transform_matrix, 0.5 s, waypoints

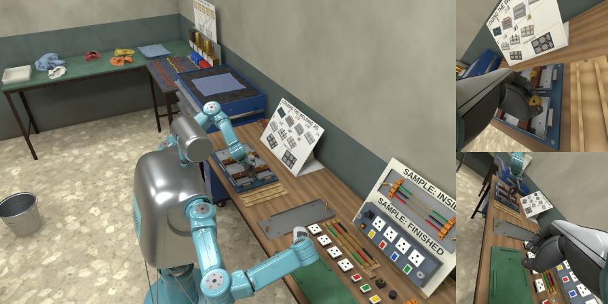R 391 -437 192, 15 21 -96, 55 79 26, 22, tips 15 29 124, 22 65 125, 4 65 125. L 471 137 97, 0 -2 -100, -75 -66 1, 18, tips 16 -29 124, 24 -62 125, 6 -63 125. Base. Camera -128 -1109 1198, 30 76 -57, 92 -39 -4
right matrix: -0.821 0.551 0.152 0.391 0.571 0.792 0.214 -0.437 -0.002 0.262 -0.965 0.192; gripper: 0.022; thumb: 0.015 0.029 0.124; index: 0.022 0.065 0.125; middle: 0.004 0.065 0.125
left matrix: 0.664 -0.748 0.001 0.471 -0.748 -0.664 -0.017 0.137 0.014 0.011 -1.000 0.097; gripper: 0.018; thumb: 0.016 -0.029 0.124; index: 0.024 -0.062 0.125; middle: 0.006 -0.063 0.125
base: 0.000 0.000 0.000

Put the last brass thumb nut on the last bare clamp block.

right matrix: -0.821 0.551 0.152 0.391 0.571 0.793 0.213 -0.437 -0.003 0.261 -0.965 0.192; index: 0.022 0.065 0.126
left matrix: 0.812 -0.584 -0.006 0.450 -0.584 -0.812 -0.010 0.201 0.001 0.012 -1.000 0.076; gripper: 0.004; thumb: 0.018 -0.054 0.115; index: 0.022 -0.052 0.121; middle: 0.005 -0.049 0.119
